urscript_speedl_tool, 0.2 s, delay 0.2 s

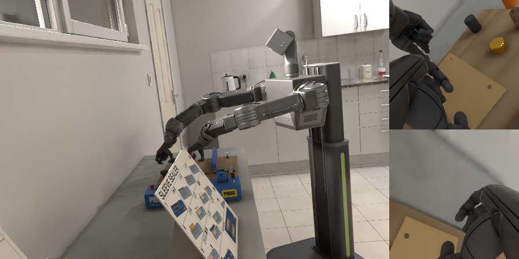R -205 487 1781, 14 99 -5, -93 15 33, 18, tips 14 18 91, 14 61 91, 5 37 62, -8 34 56, -18 33 50. L -58 488 1753, -9 100 3, 94 10 -34, 18, tips 14 -18 90, 14 -61 92, 5 -37 63, -9 -34 56, -18 -33 50. Base. Camera 535, -2 18 98, 99 13 0

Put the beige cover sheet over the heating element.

speedl(in_tool([0.000, 0.009, 0.058, 0.00, 0.00, 0.00]), a=5) # right
rq_move(198) # right
set_thumb([0.000, 0.000, 0.000]) # right
set_index([0.000, 0.000, 0.000]) # right
set_middle([0.000, 0.000, 0.000]) # right
set_ring([0.000, 0.000, 0.000]) # right
set_little([0.000, 0.000, 0.000]) # right
speedl(in_tool([-0.001, 0.007, 0.060, 0.00, 0.00, 0.00]), a=5) # left
rq_move(197) # left
set_thumb([0.000, 0.000, 0.000]) # left
set_index([0.000, 0.000, 0.000]) # left
set_middle([0.000, 0.000, 0.000]) # left
set_ring([0.000, 0.000, 0.000]) # left
set_little([0.000, 0.000, 0.000]) # left
set_base([0.000, 0.000, 0.00])
